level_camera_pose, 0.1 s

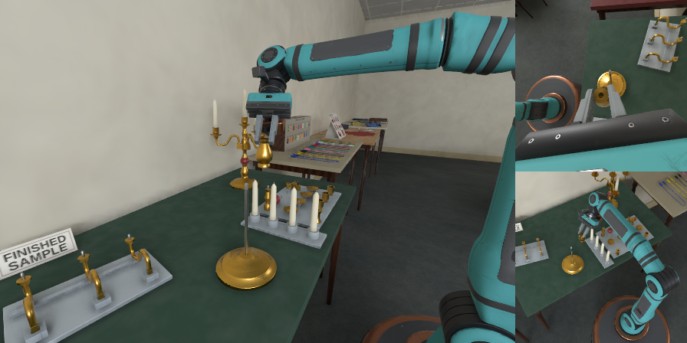R 18 84 577, -13 81 -57, -97 0 23, 24. Base. Camera 411, 0 28 96, 100 -1 0
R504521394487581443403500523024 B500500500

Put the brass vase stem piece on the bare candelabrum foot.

R495519381486581443403500524000
